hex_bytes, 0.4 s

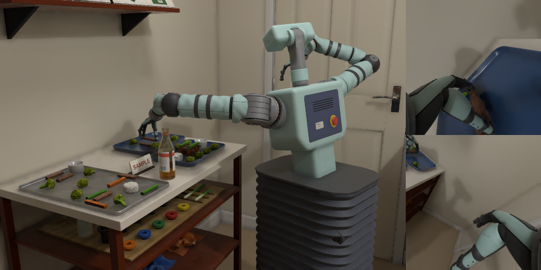R 423 231 1977, 0 100 0, -68 0 74, 81, tips 13 -10 103, 18 89 104, 3 90 105. L -258 469 1806, 0 100 0, 85 0 -53, 72, tips 13 4 105, 20 -80 105, 5 -81 105. Base. Camera 508, -1 25 97, 100 2 0

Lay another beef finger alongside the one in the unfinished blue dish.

8008008008008008000008008008008008008008008008008078098E3800800800274800800800800800800800800800800800800
